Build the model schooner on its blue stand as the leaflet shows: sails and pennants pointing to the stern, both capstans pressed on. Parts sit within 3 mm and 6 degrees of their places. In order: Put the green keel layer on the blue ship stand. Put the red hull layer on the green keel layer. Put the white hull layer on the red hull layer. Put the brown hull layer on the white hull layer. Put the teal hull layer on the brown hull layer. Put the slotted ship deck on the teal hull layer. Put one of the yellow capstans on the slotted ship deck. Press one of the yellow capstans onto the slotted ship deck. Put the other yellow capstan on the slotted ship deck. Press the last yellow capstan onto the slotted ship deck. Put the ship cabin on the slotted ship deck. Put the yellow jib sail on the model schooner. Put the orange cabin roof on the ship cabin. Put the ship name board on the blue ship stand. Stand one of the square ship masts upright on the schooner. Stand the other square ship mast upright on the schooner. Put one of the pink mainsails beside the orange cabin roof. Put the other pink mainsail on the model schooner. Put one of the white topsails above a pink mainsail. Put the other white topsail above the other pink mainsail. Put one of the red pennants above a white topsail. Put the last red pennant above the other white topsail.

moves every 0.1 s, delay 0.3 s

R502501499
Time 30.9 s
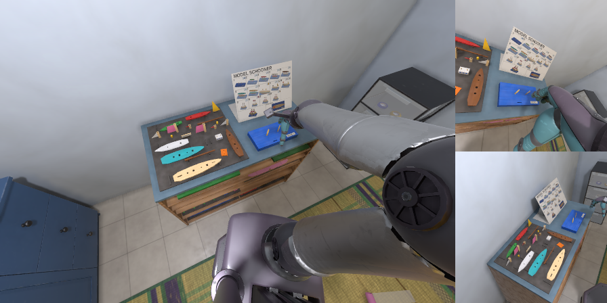C557 R556625357500600500517500599096t515488623i521606624m504606625r487607622l472604602e545526253 E510556

hold
Ri501500500r500489501l500498501
Ri502500500m501500500r500458494l502476507
Ri502500500m502500500r502437467l506446496
R502500498m502500500r503450448l507439468
Rl505462455
Rl501489465
Rl500500486
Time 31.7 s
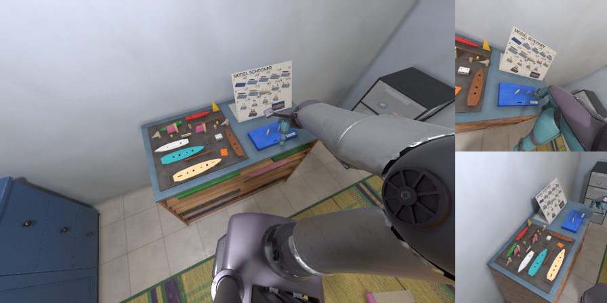C557 R556625357500600500517500599096t515488623i523605624m506606625r489543590l477549597e545526253 E510556

Rr500500495l501500495
Rl501501496 B502500504
Rr500501497l500501497 B506500514
B511501528
B517502542
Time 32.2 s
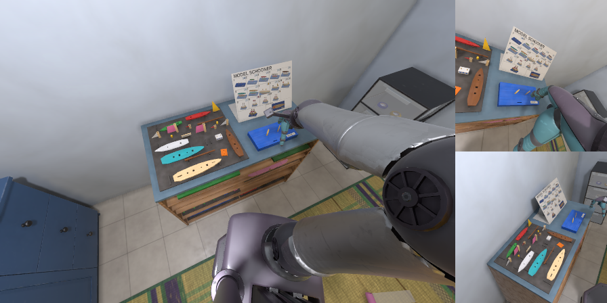C557 R556625357500600500517500599096t515488623i523606624m506606625r490540567l479538561e545526253 E510556

B522503554
B526503563
B529504570
B531504575
B531505576
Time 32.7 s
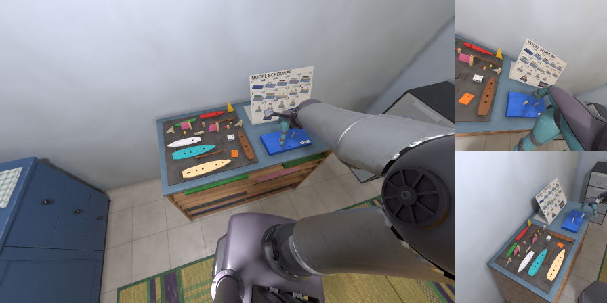C557 R556625357500600500517500599096t515488623i523606624m506606625r490541566l479539560e544526254 E510556

B530504574
B528504569
B525503563
B521503553
B517502542
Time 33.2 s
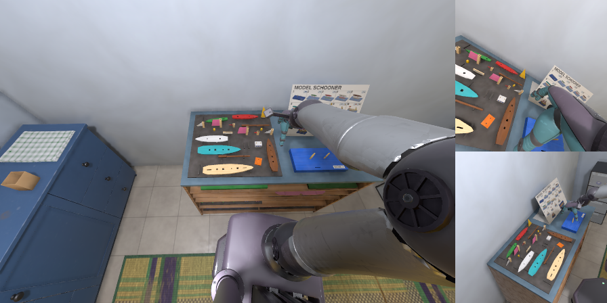C557 R554626355500600499517501599096t515488623i523606624m506606625r490541566l479539560e542526250 E510556

B512501528
B506500514
hold
hold
hold
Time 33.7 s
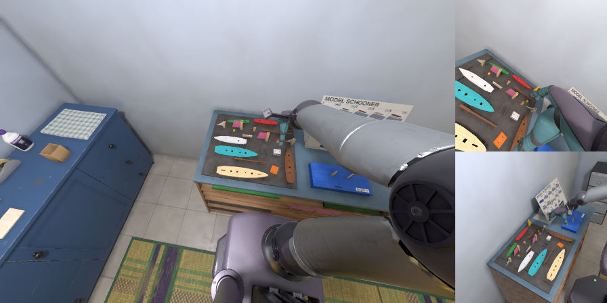C557 R554625355500600500517500599096t515488623i523606624m506606625r490541566l479539560e542526249 E510556

hold
R500501499
E488496
E462487
E431476
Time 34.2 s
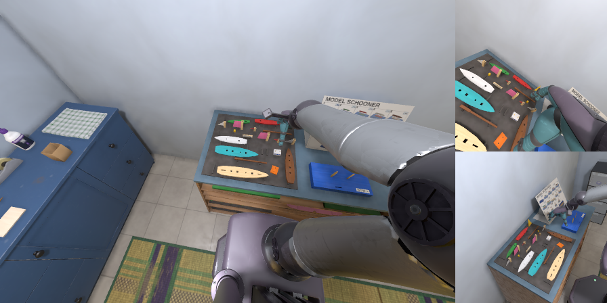C557 R554625355500600500517500599096t515488623i523606624m506606625r490541566l479539560e542526250 E510556

E411469
E412469
E436477
hold
hold
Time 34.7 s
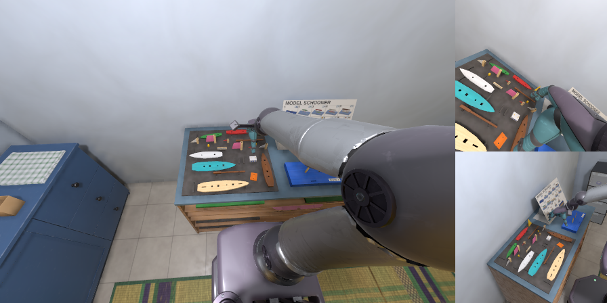C550 R512627364500600500484500599096t515488623i523606624m506606625r490541566l479539560e534528260 E491550

hold
hold
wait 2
R491504505t500502501i500497501m500498500
R481508512t500512501i500485501m500488500
R466514522501499499500t500511501
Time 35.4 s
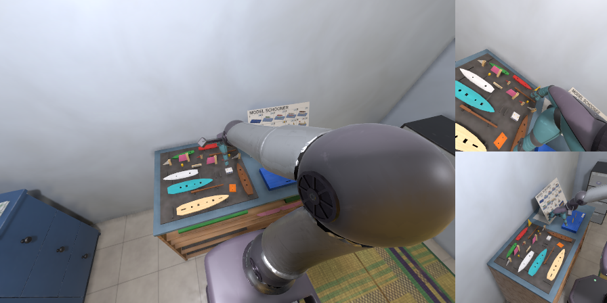C548 R495628364500600500472500596096t515488623i523606624m506606625r490541566l479539560e530529264 E484547

R455519530501498499500t500513501i501489500m500488500
R447524535501498499500t500512500i501490500m500488500
R444528537502498499500t500512500i500489500m500488500
R443531537t500511500i500489500m500488500
R444532537502498499500t500511500i500489500m500488500
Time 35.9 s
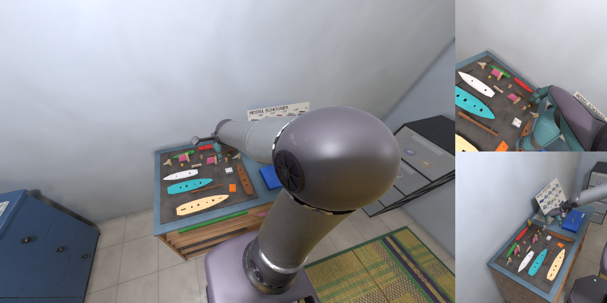C548 R485632371501600500471500596074t515502625i524590626m506592625r490541566l479539560e522530277 E484547

R445534537502498499500t500510500i500495500m500490500
R446535537502498499500t500503500i500495500m500495500
R446537536t500503500m500497500
R447539536502499499500t500502499i500497499r500500499
R448540535502499499500t501511498i499494499m500494499r500500498l500500498
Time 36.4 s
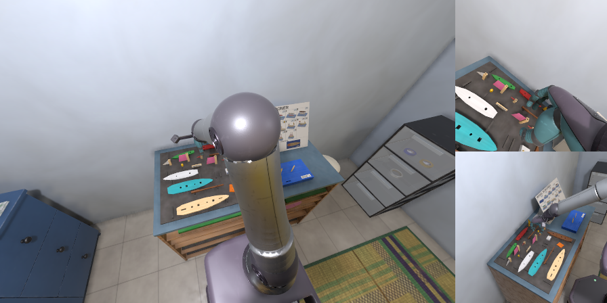C548 R463644386503600502469499595040t515519625i524574626m506574625r490541566l479539560e502539295 E484547

R449541535502498499500t500502500i500501500m501500500r500499500l501500500
R450542534i500502500m500501500r500500501l500500501
R450544534502498500500t499496501r500500501
R451545533m500501500
R453546532502498500500
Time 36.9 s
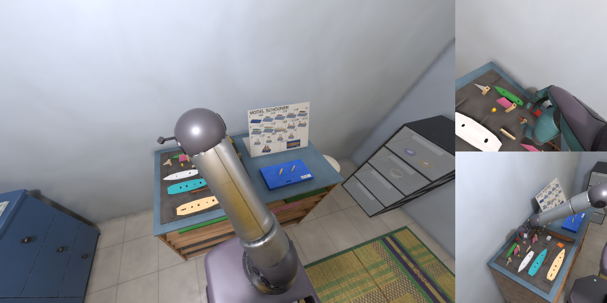C548 R442660401505600503467498594031t516525624i523570625m506570625r490540566l479539559e484557309 E484547

R461546526
R470544520501499500500
R483537512
R492527505501500500500
R499518501
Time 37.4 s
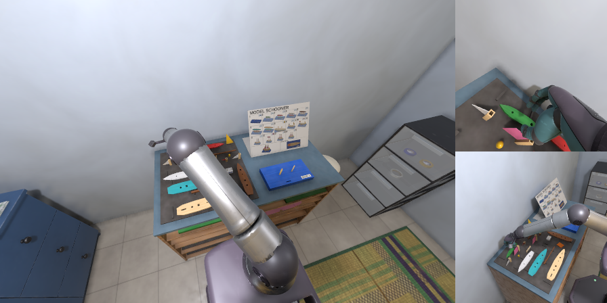C548 R424676413506600505465497594035t515522625i524572625m506572625r490540566l478539560e474577318 E484547

R501511499
hold
R501504498
hold
hold
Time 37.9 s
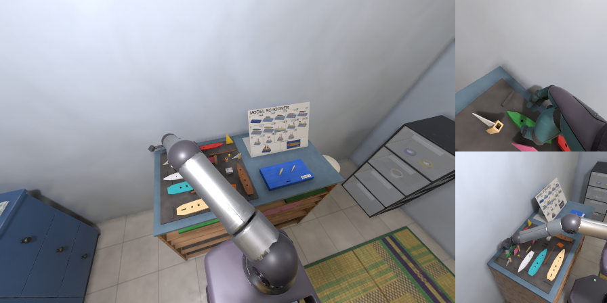C548 R420687416506600505465497593035t515522625i524572625m506572625r490540566l478539560e471589321 E484547

hold
R502507498499499500500
R502513498
R502519498499499501500
R501520498
